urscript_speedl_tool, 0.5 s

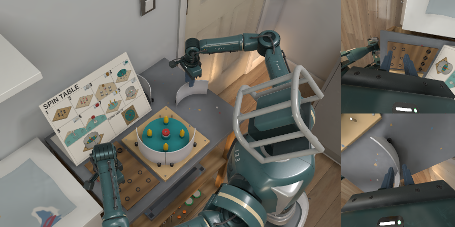R 110 1186 1084, 0 100 -1, -47 1 88, 24. L -179 1116 536, 0 100 0, -65 0 76, 31. Base. Camera 1282, 2 80 60, 100 -2 0

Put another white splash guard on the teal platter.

speedl(in_tool([0.000, 0.000, 0.025, 0.00, 0.00, 0.00]), a=5) # right
rq_move(199) # right
speedl(in_tool([0.000, 0.000, 0.000, 0.00, 0.00, 0.00]), a=5) # left
rq_move(183) # left
set_base([0.000, 0.000, 0.000])
